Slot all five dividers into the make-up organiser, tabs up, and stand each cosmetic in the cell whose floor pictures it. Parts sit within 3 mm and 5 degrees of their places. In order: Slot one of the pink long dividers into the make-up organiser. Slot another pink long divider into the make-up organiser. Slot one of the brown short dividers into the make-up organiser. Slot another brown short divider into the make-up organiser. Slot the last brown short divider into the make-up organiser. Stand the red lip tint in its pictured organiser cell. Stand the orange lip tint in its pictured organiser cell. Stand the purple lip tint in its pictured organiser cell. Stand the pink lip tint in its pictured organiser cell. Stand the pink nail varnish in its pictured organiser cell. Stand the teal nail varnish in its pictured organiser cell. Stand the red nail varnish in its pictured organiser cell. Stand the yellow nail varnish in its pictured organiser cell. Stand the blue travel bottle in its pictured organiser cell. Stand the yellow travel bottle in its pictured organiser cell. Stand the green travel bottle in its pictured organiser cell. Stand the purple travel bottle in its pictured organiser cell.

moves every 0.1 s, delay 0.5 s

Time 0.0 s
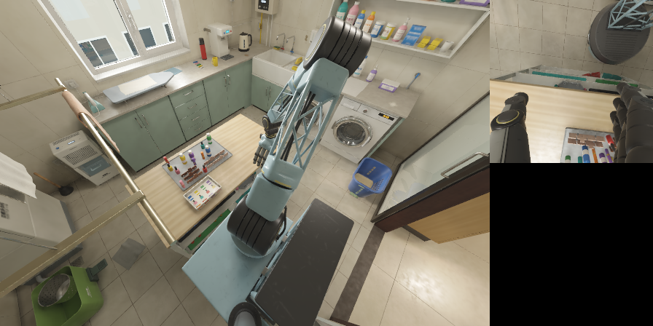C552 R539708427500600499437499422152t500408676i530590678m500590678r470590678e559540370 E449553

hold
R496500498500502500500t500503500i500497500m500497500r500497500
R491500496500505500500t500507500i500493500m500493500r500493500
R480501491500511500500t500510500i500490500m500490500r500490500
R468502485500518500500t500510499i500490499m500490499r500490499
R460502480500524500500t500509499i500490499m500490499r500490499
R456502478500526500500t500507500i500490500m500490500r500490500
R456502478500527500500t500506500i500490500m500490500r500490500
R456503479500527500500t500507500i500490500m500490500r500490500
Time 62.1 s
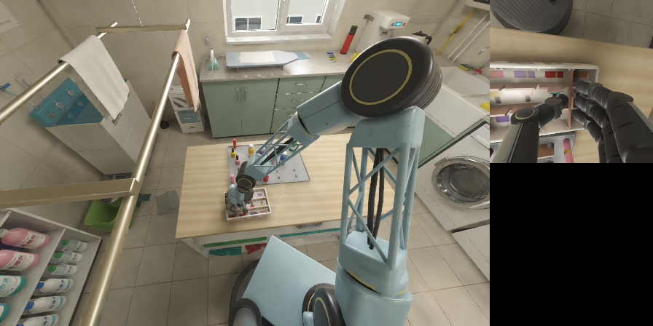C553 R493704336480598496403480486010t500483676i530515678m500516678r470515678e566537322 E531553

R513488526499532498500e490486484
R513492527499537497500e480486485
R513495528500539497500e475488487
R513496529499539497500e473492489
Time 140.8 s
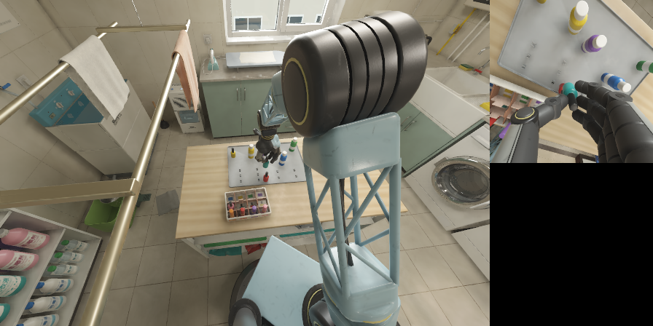C553 R531675387508599506582490556012t500482676i530514678m500518679r470513677e532525301 E531553

R467507449500498500500
R474513460
R482519472
R490520484
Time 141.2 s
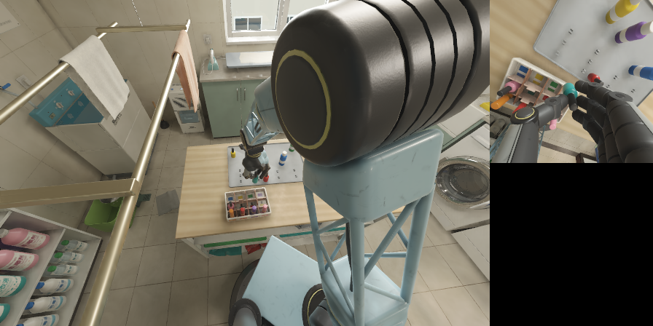C553 R515675363508599507579489560012t500482676i530514678m500518679r470513677e527518285 E531553

R496516493499500500500
R499510498
hold
hold
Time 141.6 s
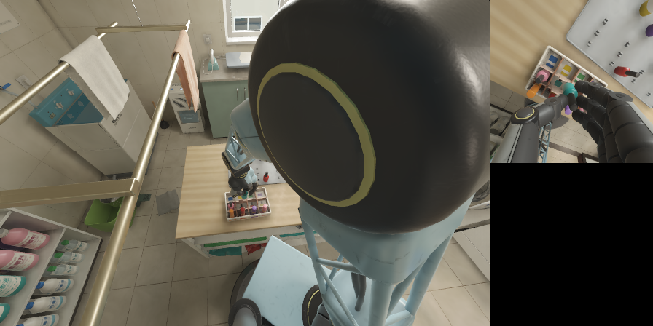C553 R502678342508599508578488562012t500482676i530514678m500518679r470513677e522515274 E531553

hold
hold
hold
hold
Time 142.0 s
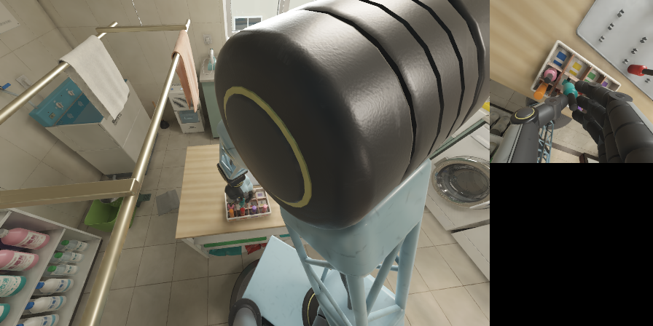C553 R499685337509599507578489562012t500482676i530514678m500518679r470513677e517518276 E531553

Rt500503499m500494498
hold
hold
R500504499
R500509499501500499500
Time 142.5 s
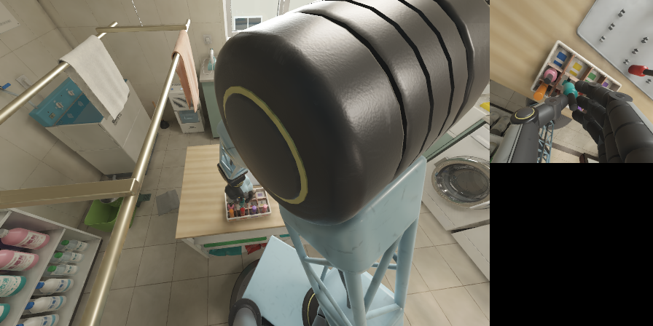C553 R499685338509599507578489562012t500482676i530514678m500518679r470513677e517518277 E531553

R500517499
R500523500
R500524500
R500521500
R500515499
R501510500
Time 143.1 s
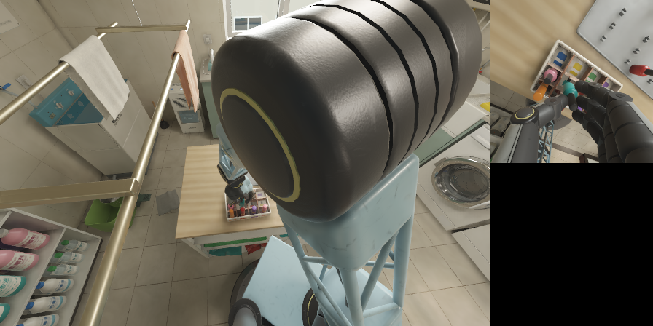C553 R499686337509599507578489562012t500482676i530514678m500518679r470513677e516519277 E531553

R501505500
R500503500t500502499m500496498
Rt500501500m500499500
Rt500499500m500501500
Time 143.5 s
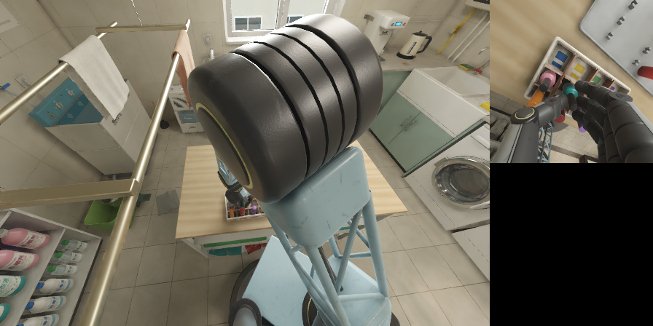C553 R499696337510599508578488562012t500482676i530514678m500518679r470513677e510524283 E531553

Ri500501500r500501500
Rt500499500i500502500m500501500r500502500
Rt500498500m500501500
Rt500496500i500504500m500503500r500504500
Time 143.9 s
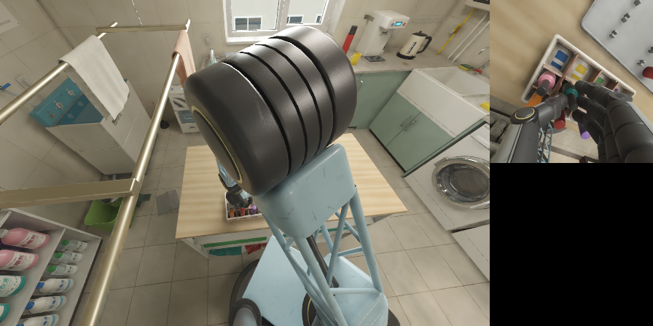C553 R499699337510599508578488562012t500482676i530514678m500518679r470513677e509526285 E531553

Rt500496500i500504500m500504500r500504500
Ri500504500m500502499r500505500
Rm500500499
Rr500503501
Rm500499500
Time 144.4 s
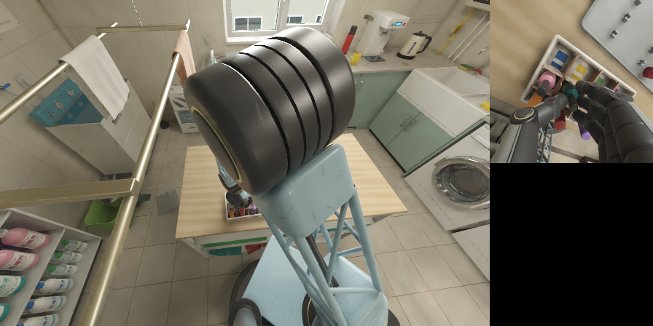C553 R499699337510599508578488562016t500481676i530516678m500520679r470514677e509526285 E531553

Ri500501500
hold
hold
R500494500
